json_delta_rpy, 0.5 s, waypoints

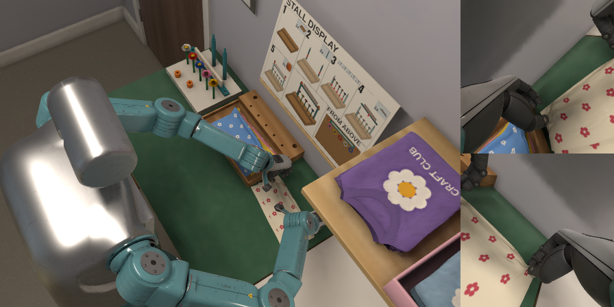R 592 -247 29, 0 0 -100, 100 0 0, 0, tips 14 34 123, 21 45 124, 5 44 124. L 593 -44 47, -1 0 -100, -100 0 1, 27, tips 16 -28 124, 21 -68 125, 4 -71 125. Base. Camera 64 -550 1399, 28 42 -86, 85 -53 2

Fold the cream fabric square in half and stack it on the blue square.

{"right": {"position": {"x": 0.0, "y": 0.0, "z": 0.1}, "thumb": {"thumb_x": 5.5, "thumb_y": 33.5, "thumb_z": -15.9}, "index": {"index_x": -3.1, "index_y": -19.8, "index_z": -11.5}, "middle": {"middle_x": 0.2, "middle_y": -9.6, "middle_z": -5.9}}, "left": {"position": {"x": 8.8, "y": 0.3, "z": -1.5}, "rotation": {"roll": 0.0, "pitch": -0.2, "yaw": 0.0}, "grip": 0.33, "thumb": {"thumb_x": -0.7, "thumb_y": 4.4, "thumb_z": 1.1}, "index": {"index_x": 0.0, "index_y": -3.0, "index_z": 0.0}, "middle": {"middle_x": 0.0, "middle_y": 1.5, "middle_z": 0.4}}, "base": {"forward": -0.1, "left": 0.0, "turn_left": 0.0}}
